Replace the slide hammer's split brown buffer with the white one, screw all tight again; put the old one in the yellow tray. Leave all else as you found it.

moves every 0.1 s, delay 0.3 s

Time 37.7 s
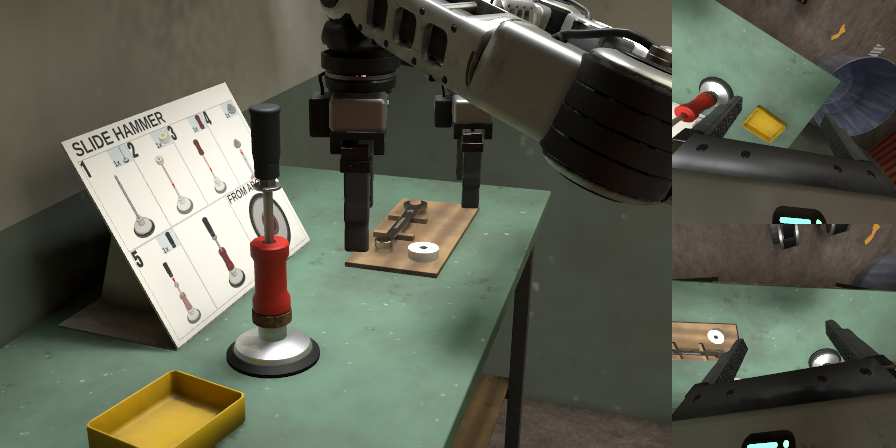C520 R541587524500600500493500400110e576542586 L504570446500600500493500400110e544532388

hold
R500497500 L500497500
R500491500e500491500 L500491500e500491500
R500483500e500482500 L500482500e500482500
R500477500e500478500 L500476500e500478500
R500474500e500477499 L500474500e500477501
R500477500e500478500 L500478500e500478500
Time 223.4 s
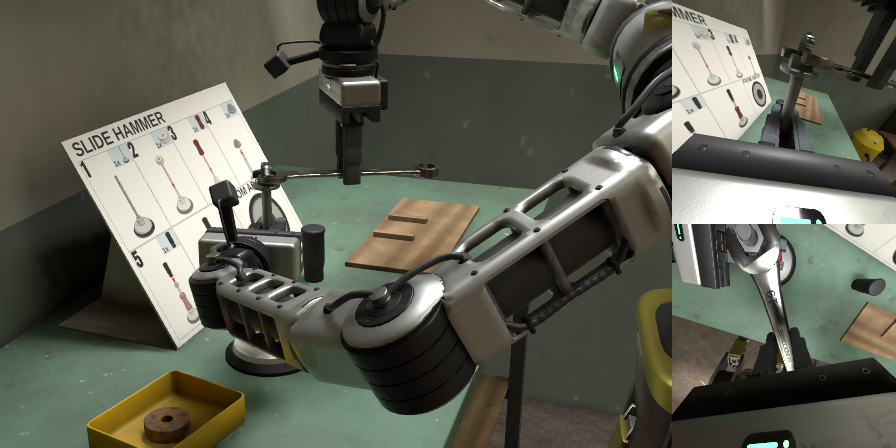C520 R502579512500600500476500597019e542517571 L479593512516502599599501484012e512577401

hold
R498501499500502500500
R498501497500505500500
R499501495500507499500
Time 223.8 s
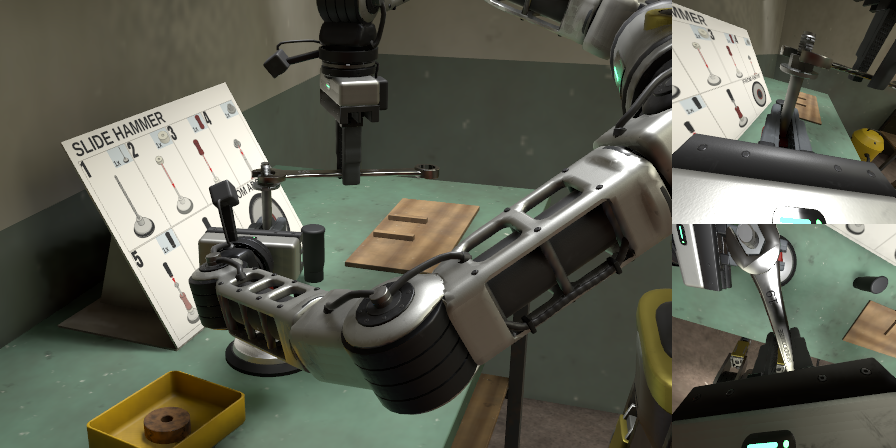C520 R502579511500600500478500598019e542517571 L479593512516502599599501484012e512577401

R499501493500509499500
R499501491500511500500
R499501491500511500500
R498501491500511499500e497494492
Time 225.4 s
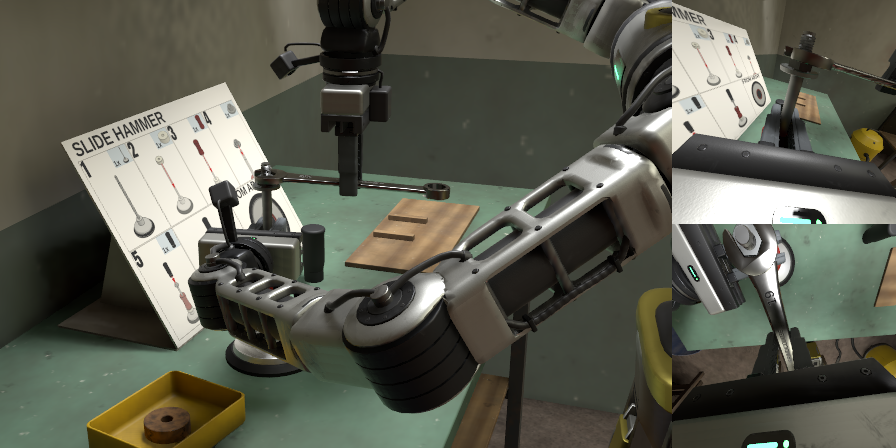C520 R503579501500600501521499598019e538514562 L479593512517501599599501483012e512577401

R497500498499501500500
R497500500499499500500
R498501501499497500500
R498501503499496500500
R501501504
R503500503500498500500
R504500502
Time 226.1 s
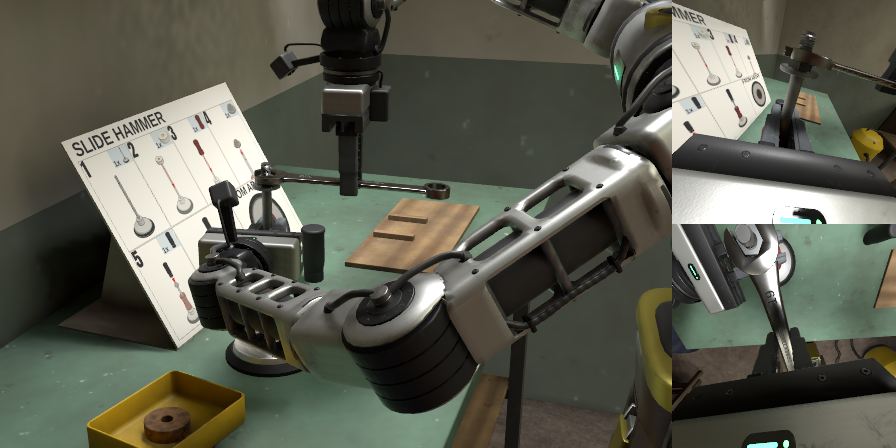C520 R503579501500600501519500598019e538514563 L479593512517501599599501483012e512577401

R503501502500499499500
hold
R499501501
hold
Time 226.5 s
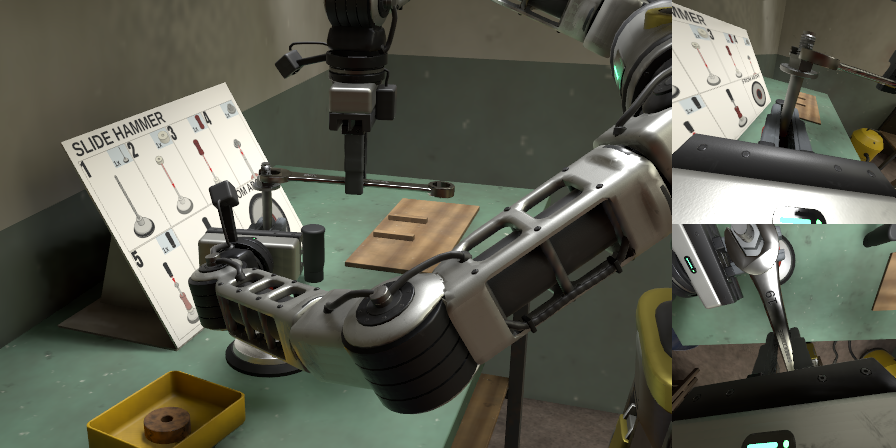C520 R505579502499600500516500599019e539514565 L479593512517501599599501483012e512577401

hold
R501500501
R505499502
R513499503
R520499504
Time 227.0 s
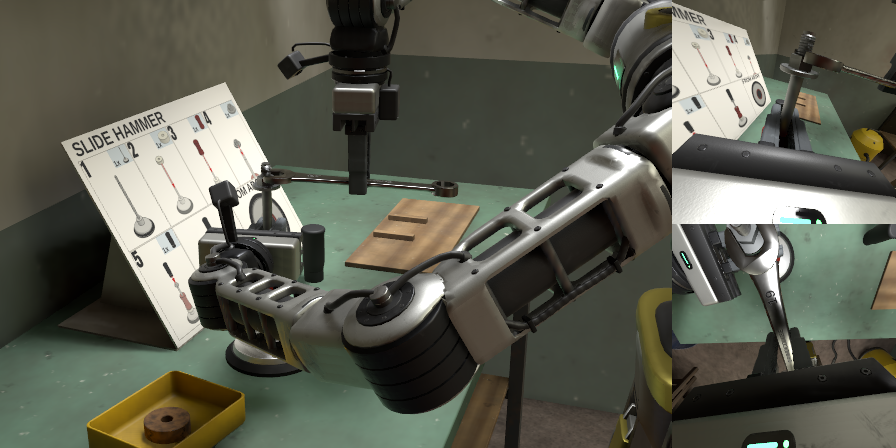C520 R506579502500600500515500599019e539514565 L479593512517501599599501483012e512577401

R525501510500503500500
R527504518500507499500
R521509531500513499500
R512514544500519499500e529505535
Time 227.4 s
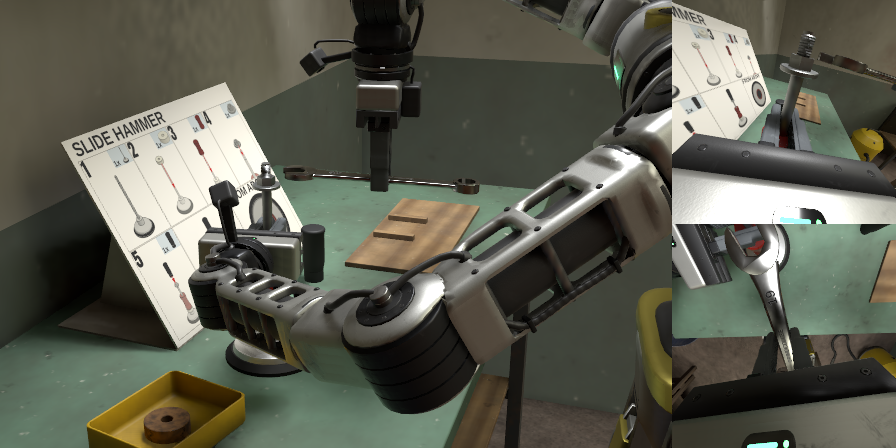C520 R513578503500600500516500599019e541513568 L479593512517501599599501483012e512577401

R505518554500524499500e535509538
R501519558500527500500
R500519559500527500500 L500519500
R501519559500527500500 L500517500
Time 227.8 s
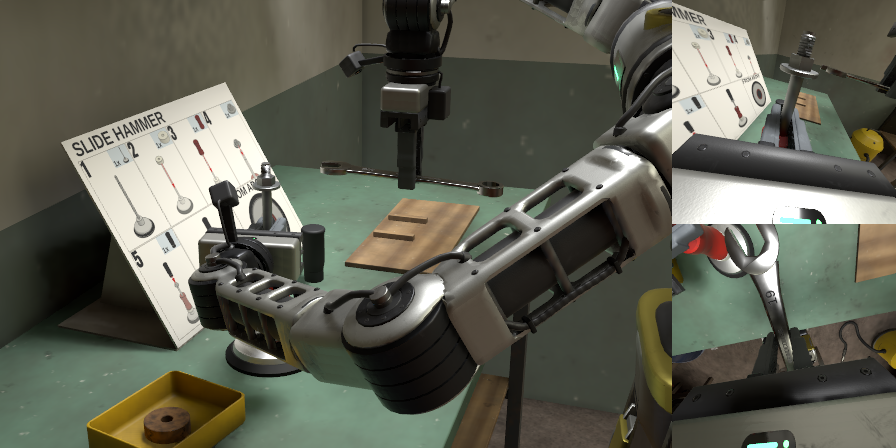C520 R522583519500600500538500592019e551513580 L479593512517501599599501483012e512577401

R501519559501528500500 L500515500
R501519559501528499500e538515519 L500514500
R500519560500527499500 L500513500
R500519560501527500500 L500512500
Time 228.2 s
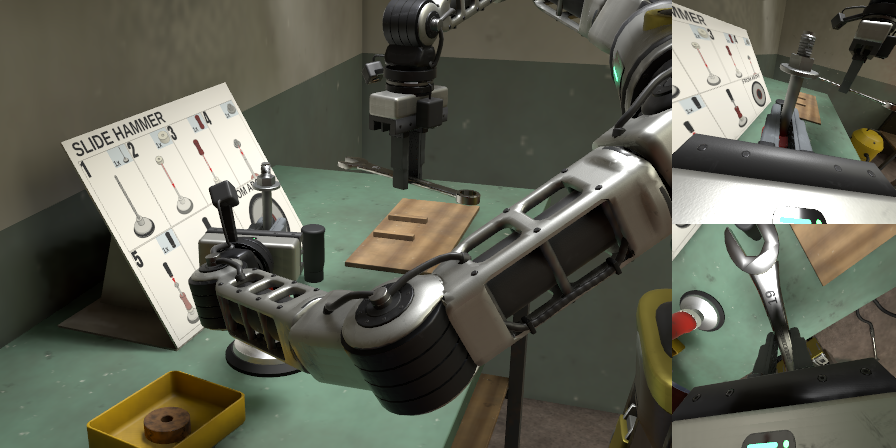C520 R523592548499600499577501564019e574523598 L479593512517502599599500483012e512577401

R502519559501528500500
R501519559501528500500
R501519559501527500500
R502519559500527500500
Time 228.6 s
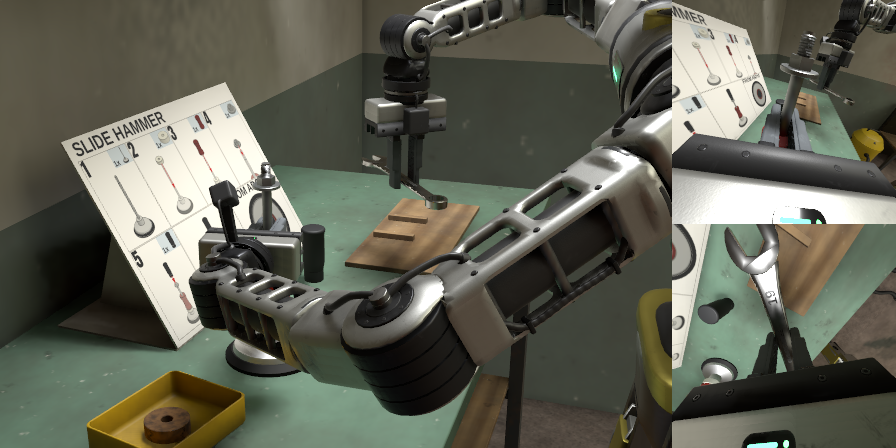C520 R524600571500600499595500532019e585529603 L479593512517502599599500483012e512577401

R501520557500527500500
R501521553501525500500
R500526542501519500500
R499531528501513500500
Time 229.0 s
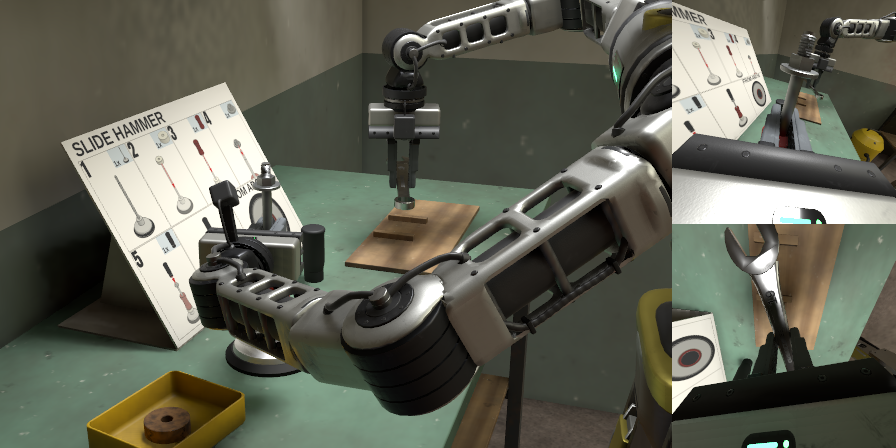C520 R526608596500600499599500490019e595535604 L479593512516502599599500484012e512577401

R498534514501506500500
R498534504
R498528500500500500500
R499519500
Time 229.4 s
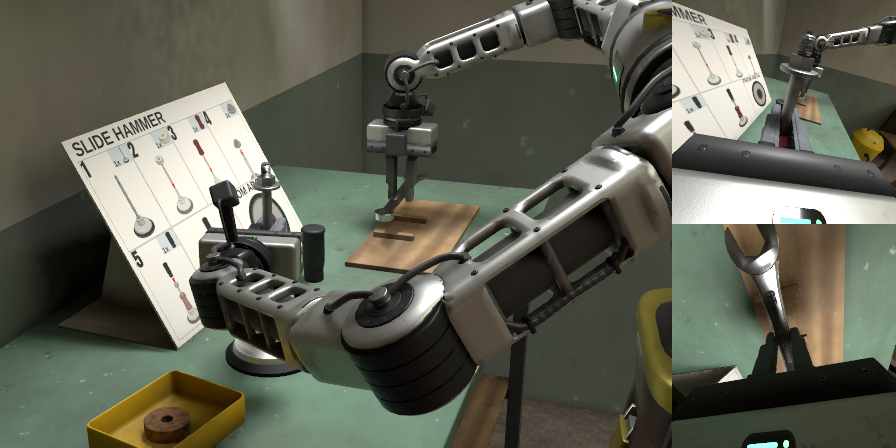C520 R526622613500600500593500464019e592539604 L479593512516502599599500484012e512577401

R499511500
R499506500
hold
hold
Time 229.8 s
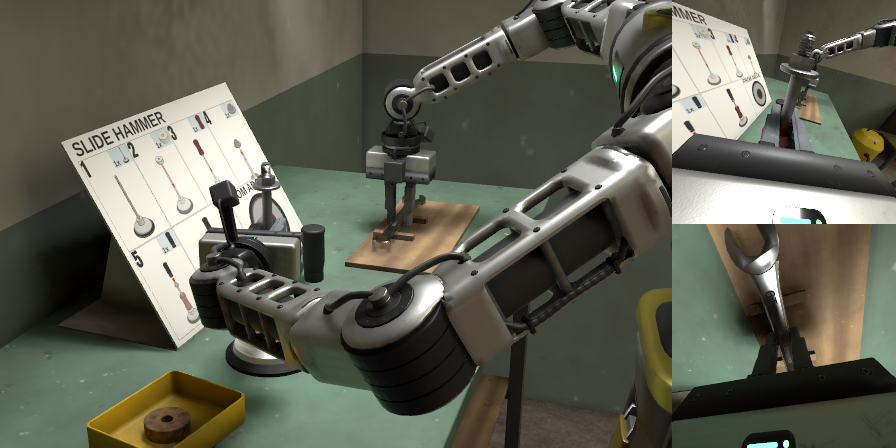C520 R526631613500600500593500464019e588541604 L479593512516502599599500484012e512577401

R499502500
hold
R499502500500500500539
hold
R499502500501500499500
hold
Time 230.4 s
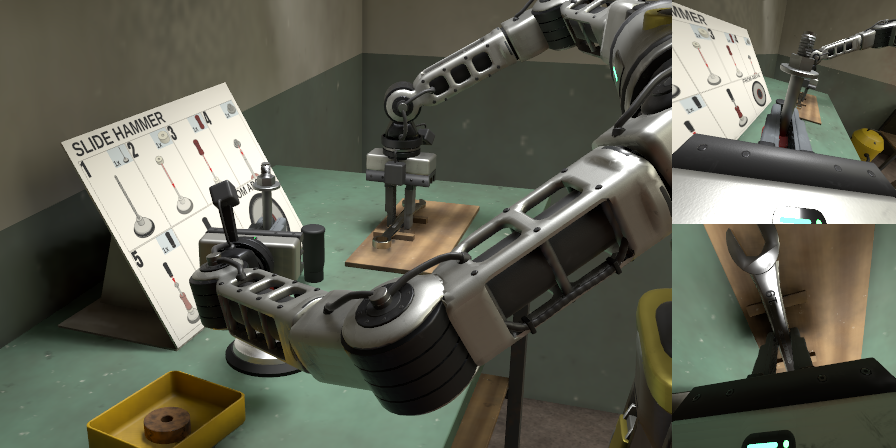C520 R526632613499600499593500464019e588541604 L479593512516502599599500484012e512577401

hold
hold
hold
R499499501
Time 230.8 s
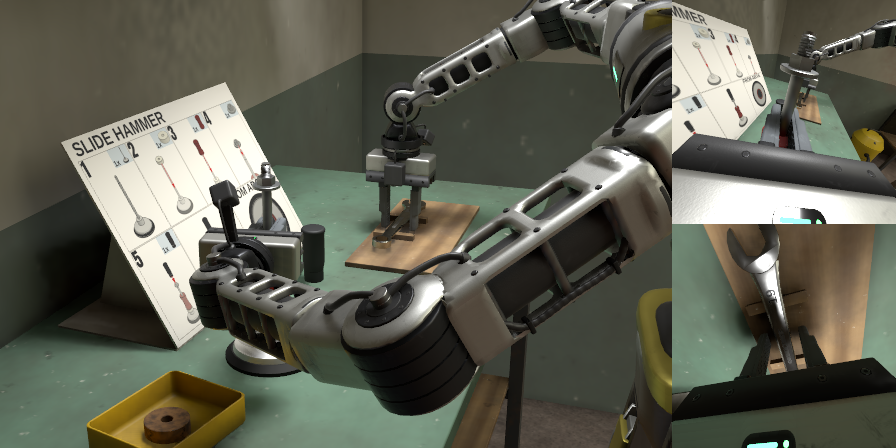C520 R526632613500600500593500464058e588541604 L479593512516502599599500484012e512577401

R499496501
R499486500
R499476499500499500500
R498467497500495500500
R497463492500489500500
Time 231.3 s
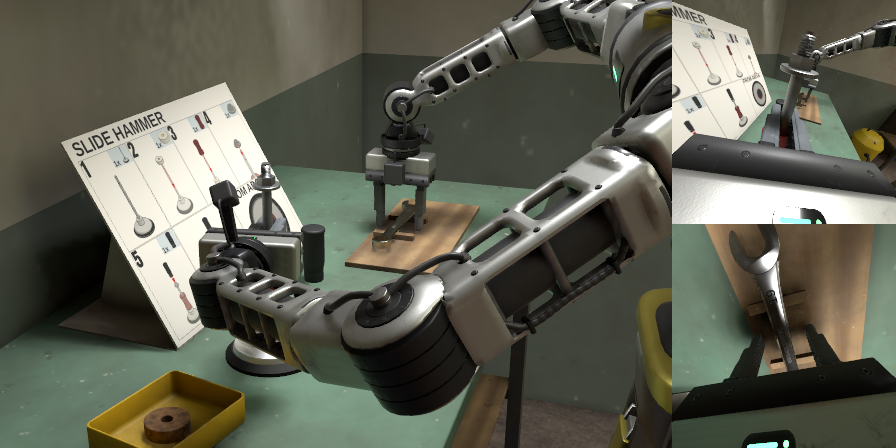C520 R526631613500600500593500464058e588541604 L479593512516502599599500484012e512577401

R494469483500478499500
R491480475499466499500
R489490468499457500500
R487496464500452500500
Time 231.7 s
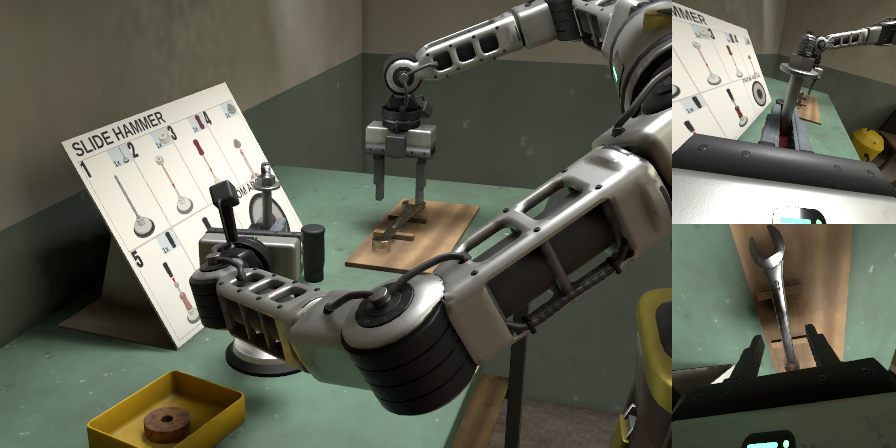C520 R526615610499600500597501476058e594538605 L479593512516502599599500484012e512577401

R485498463500450500500
R484499464500449499500
R481499467500449500500e473494494
R476499470500449500500
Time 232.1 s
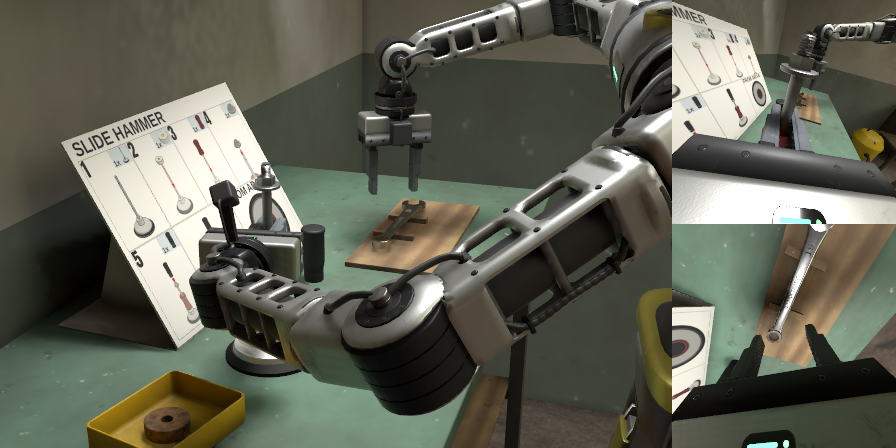C520 R521611595500600500591500542058e588537604 L479593512516502599599500484012e512577401

R471498473500449500500
R469499475499449500500
R467498476499449500500
R468499477500450500500
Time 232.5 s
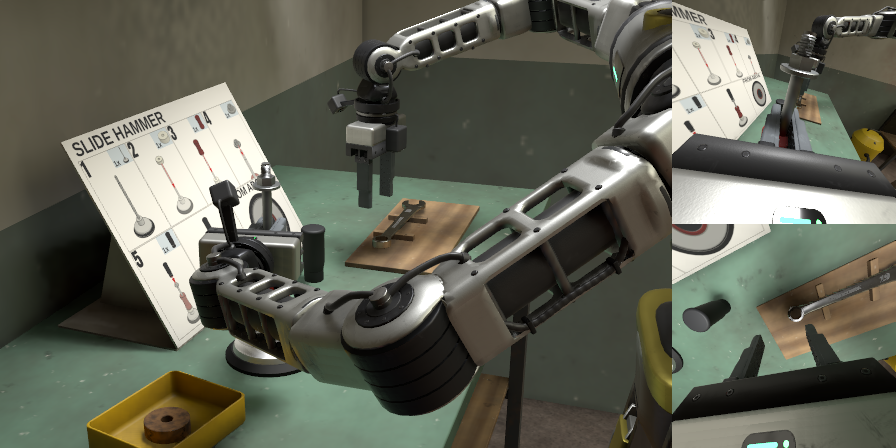C520 R513610582500600500543500590058e579535602 L479593512516502599599500484012e512577401

R470499478500453500500e470497483
R473499481500459500500
R479499487500470501500
R488501492500481500500
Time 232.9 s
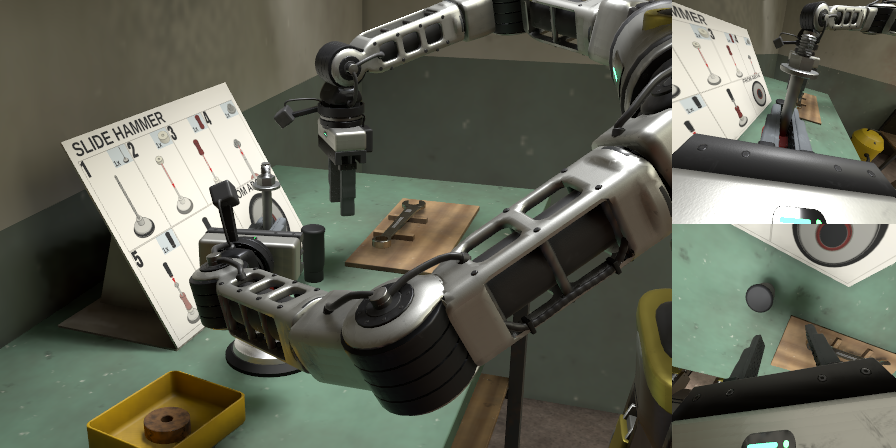C520 R499609571500600500467500594058e564535596 L479593512516502599599500484012e512577401

R494501496500491500500
hold
hold
R499501501500500500500
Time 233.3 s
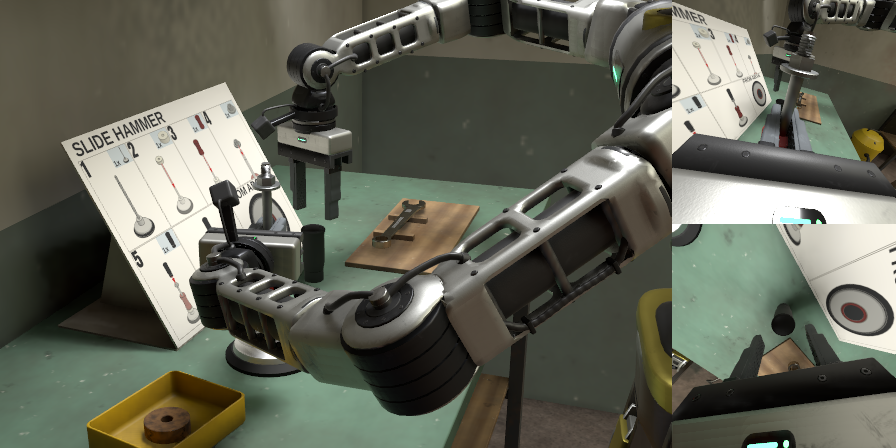C520 R490608565500600500426500567058e555535589 L479593512516502599599500484012e512577401

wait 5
R501501501
hold
hold
R499500500
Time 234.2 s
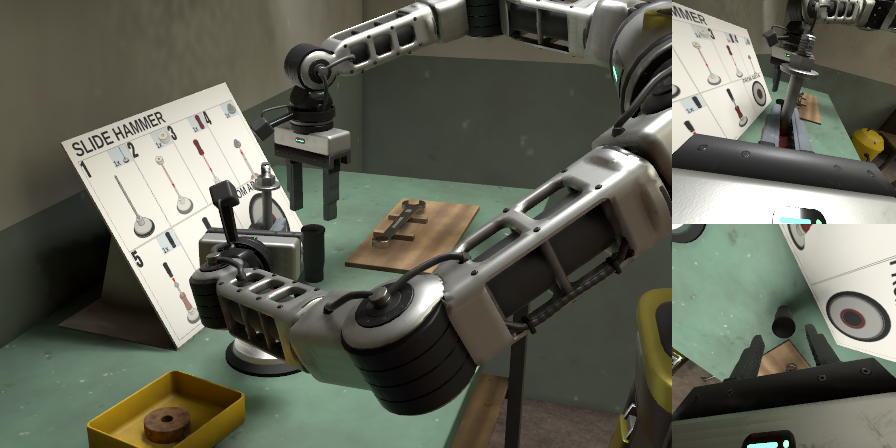C520 R490608564500600500426500567058e555535590 L479593512516502599599500484012e512577401

hold
R499502500
R498508500
R498516500
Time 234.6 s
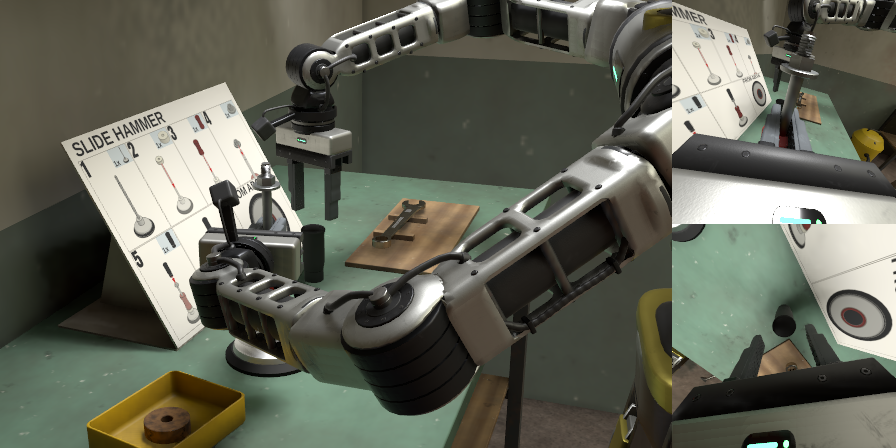C520 R491608565500600500426500567058e555535590 L479593512516502599599500484012e512577401

R499527500
R499534501
R498533501
R498527500
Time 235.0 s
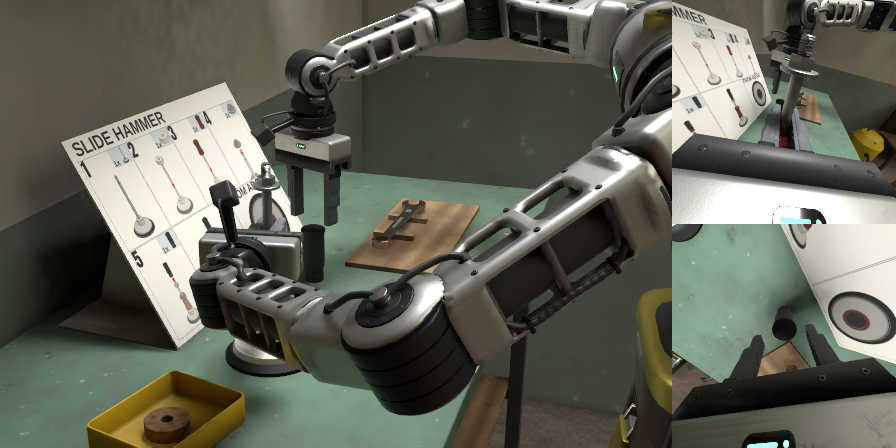C520 R490611564500600500426500567058e554536589 L479593512516502599599500484012e512577401

R499517500
R499509500
hold
hold
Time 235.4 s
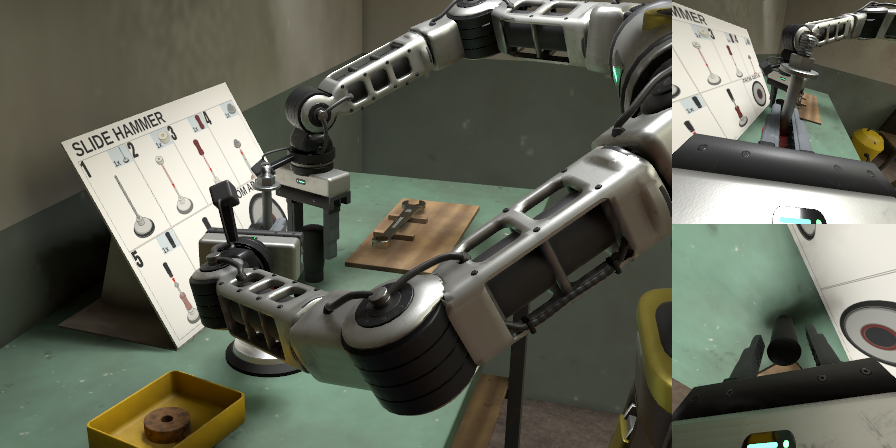C520 R490626564500600500426500567058e552544588 L479593512516502599599500484012e512577401

hold
R499501501500500500467
hold
hold
hold
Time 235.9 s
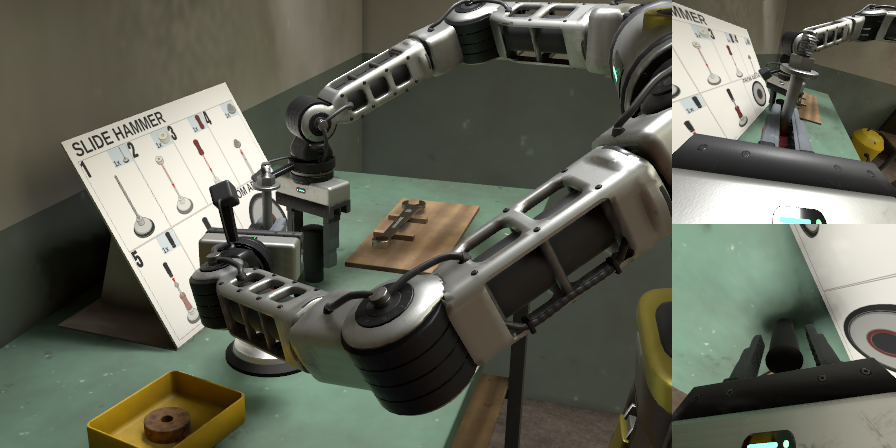C520 R490627564500600500426500567058e552544587 L479593512516502599599500484012e512577401

R500500500
R500498500
R499489500500495500500
R498478500499488500500
R498465497499479500500
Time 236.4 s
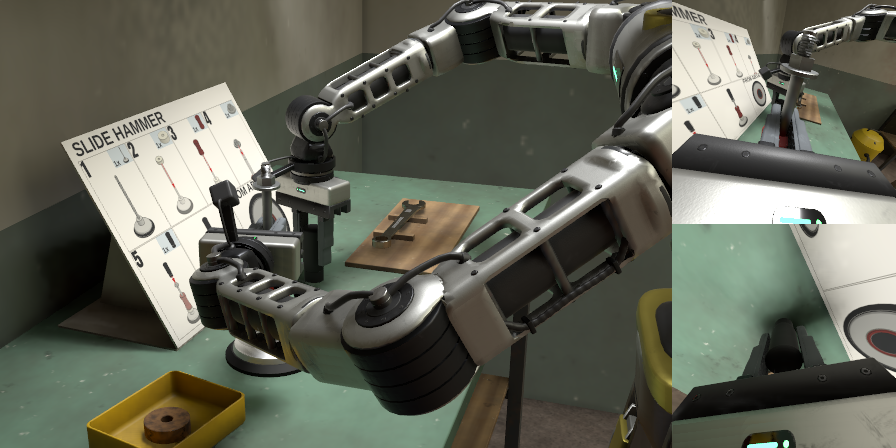C520 R490627564500600501426500567036e552544588 L479593512516502599599500484012e512577401

R498454492500469499500
R496448484501462499500e499475497
R494447476500459499500e494474492
R492447471500458500500
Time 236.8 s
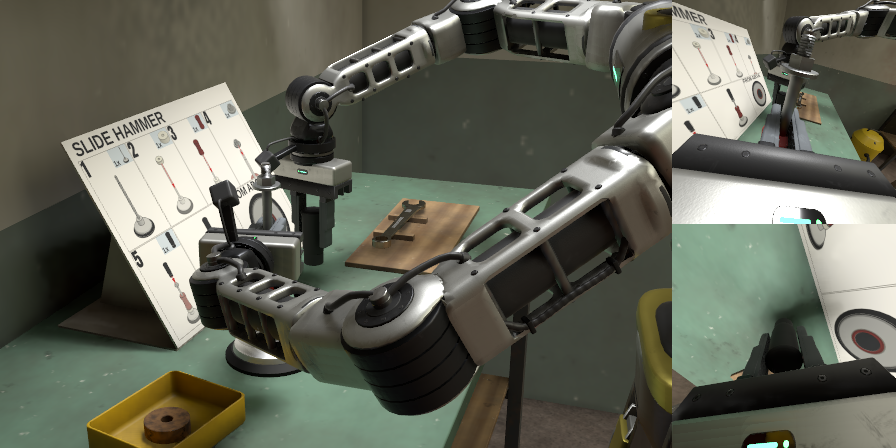C520 R490617564500600500415500552036e554540589 L479593512516502599599500484012e512577401

R492448468500458500500
R492449466500459499500
R492449466500459499500
R492449467500459500500
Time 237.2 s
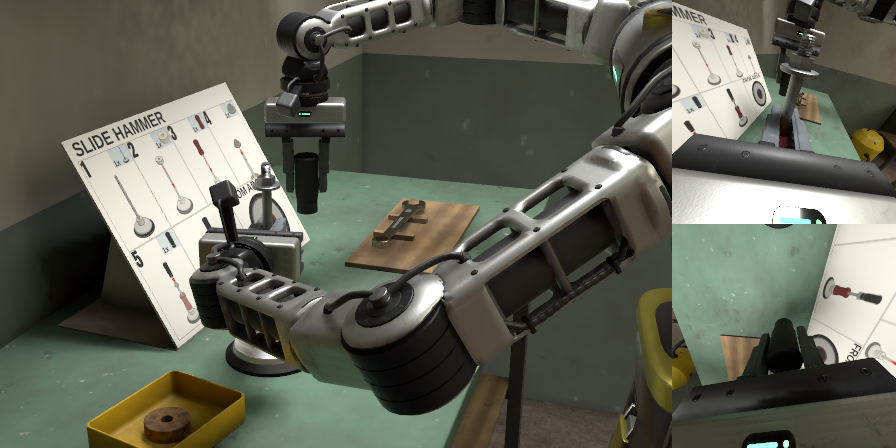C520 R488593554499600500400500493036e552529586 L479593512516502599599500484012e512577401

R492449467500459500500
R491451465500459500500
R491454463500459500500e486479465
R491462460500460500500e485481461
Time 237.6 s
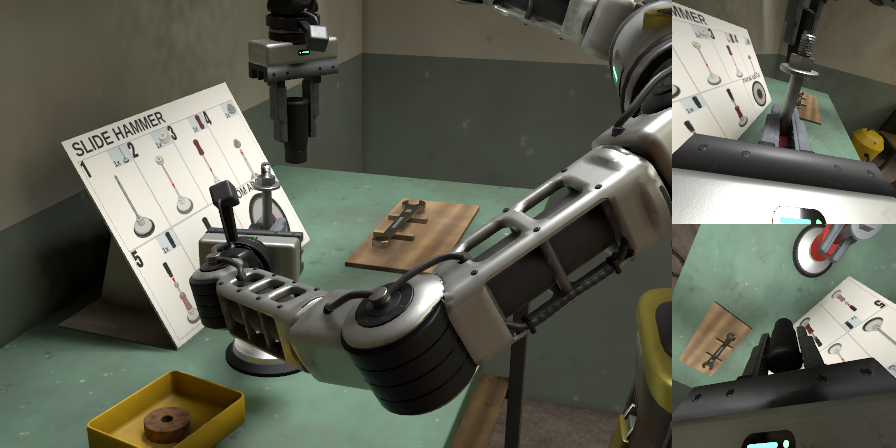C520 R485570539500600500424500435036e545520577 L479593512516502599599500484012e512577401

R490472455500463500500
R489485456500468500500
R491497463500476500500
R494504476500484500500
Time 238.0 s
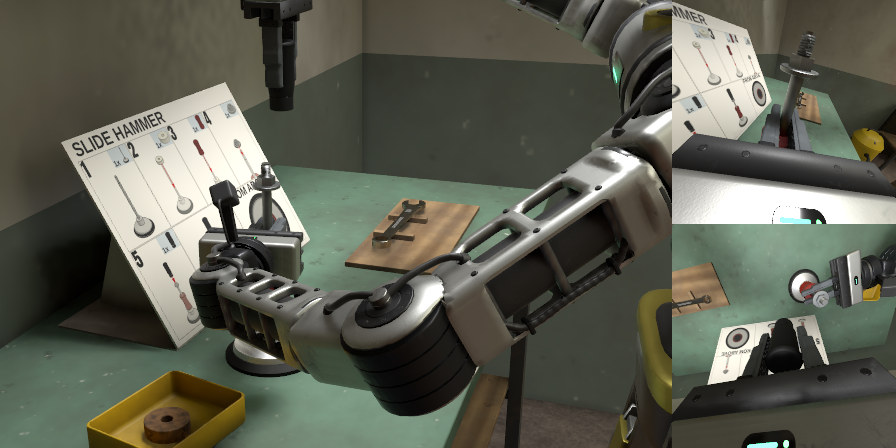C520 R481549522500600500476500403036e539512562 L479593512516502599599500484012e512577401

R496506489500492500500
R497505497
hold
hold
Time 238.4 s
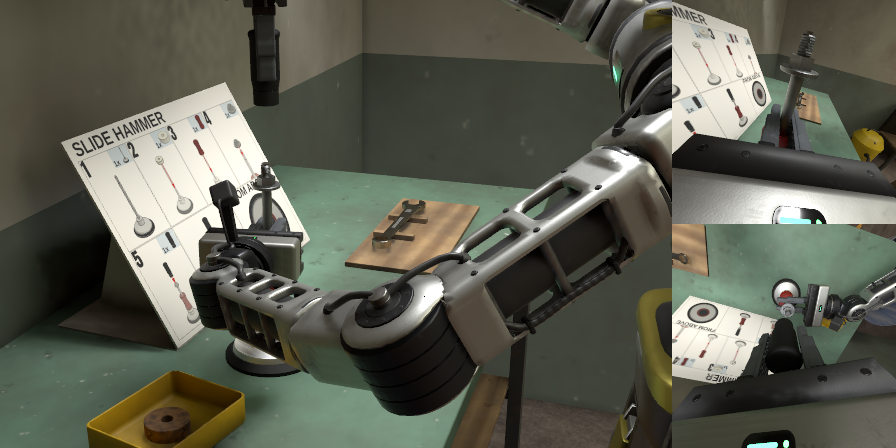C520 R478546505500600501516501401036e533511547 L479593512516502599599500484012e512577401

hold
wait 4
R499506500
R499513500
R498521500
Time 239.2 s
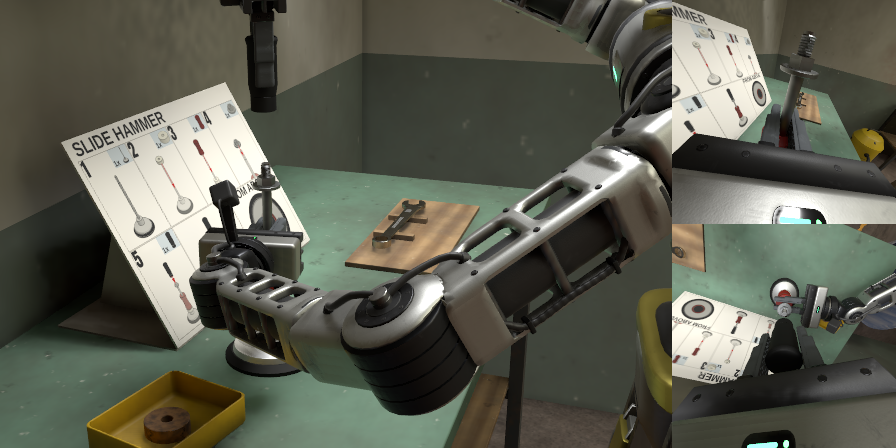C520 R478547505500600500516500401036e533511547 L479593512516502599599500484012e512577401

R498527500
R499527501
R499523501
R499517500
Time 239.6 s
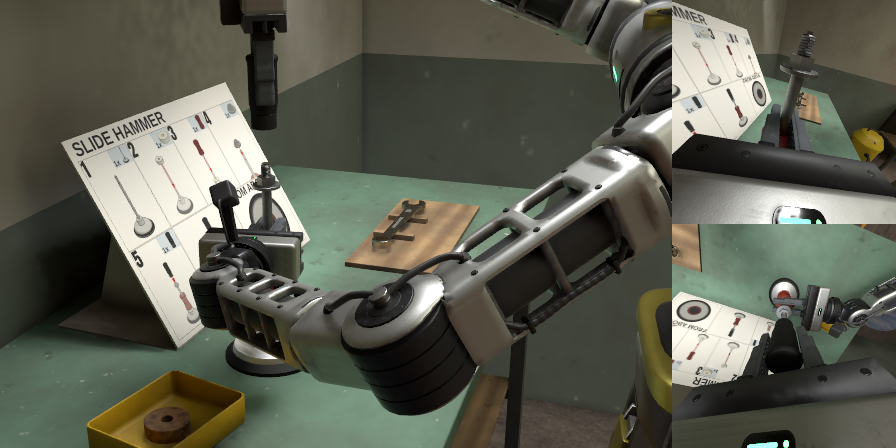C520 R478556504500600500516501401036e532515549 L479593512516502599599500484012e512577401

R499512500
R499508501
R499505501
hold
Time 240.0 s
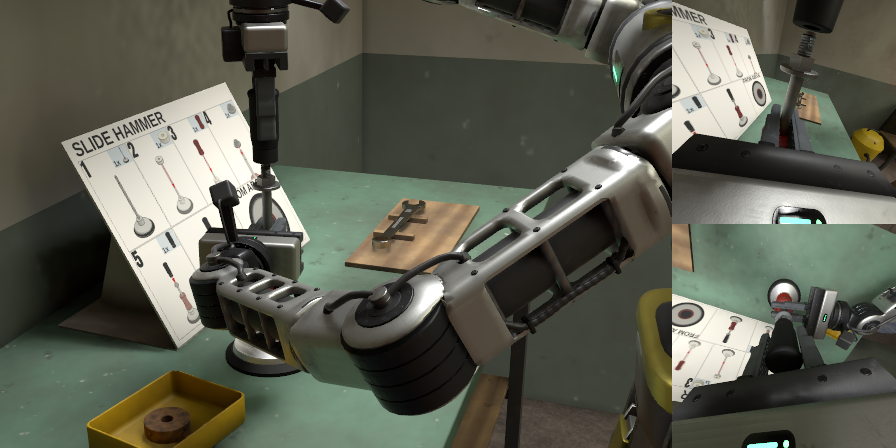C520 R478563504500600500516500401036e532518551 L479593512516502599599500484012e512577401

hold
R499501500
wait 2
R499503501
R499504501500503500500
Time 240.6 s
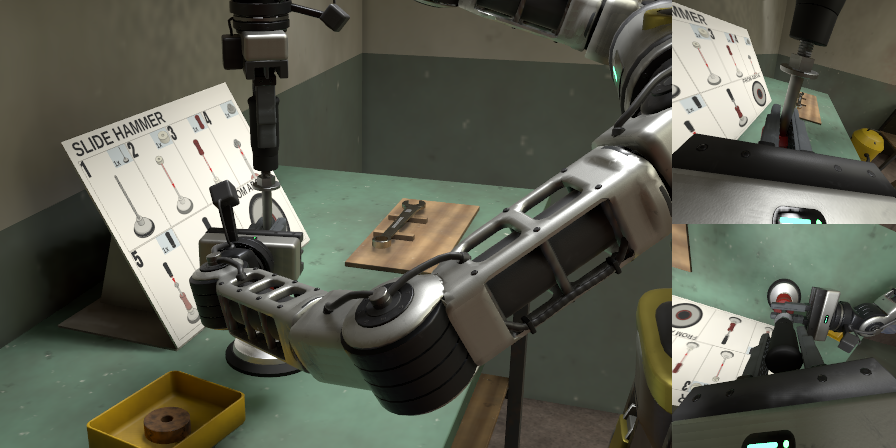C520 R478565504500600500516500401036e531519551 L479593512516502599599500484012e512577401

R498503500500523500500
R499502500500544500500
R498502500500552500500e502493498
R498502500500554500500
R498502500500555500500
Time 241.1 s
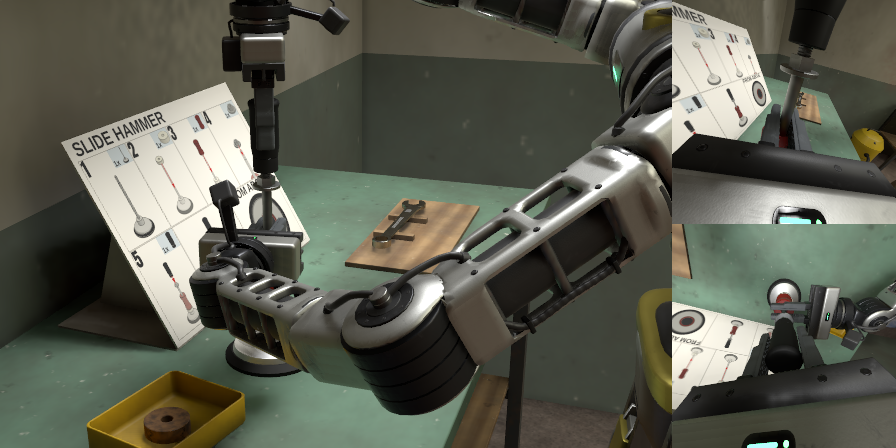C520 R478565504500600500492500400036e531519552 L479593512516502599599500484012e512577401

R498502500500554500500
R498502500500554500500
R498502500500554500500
R498502500500554500500e502493498
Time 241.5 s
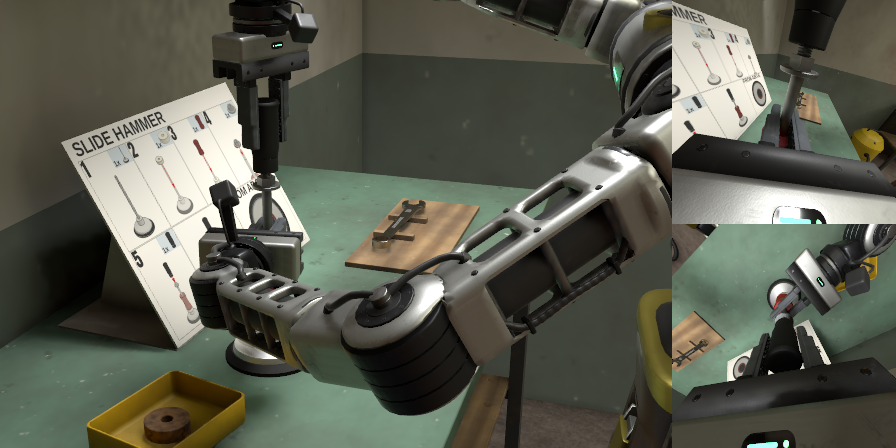C520 R478565504500600500421500438036e532516551 L479593512516502599599500484012e512577401

R498502500500554500500
R498502501500554500500
R498502501500555500500
R498502501500555500500
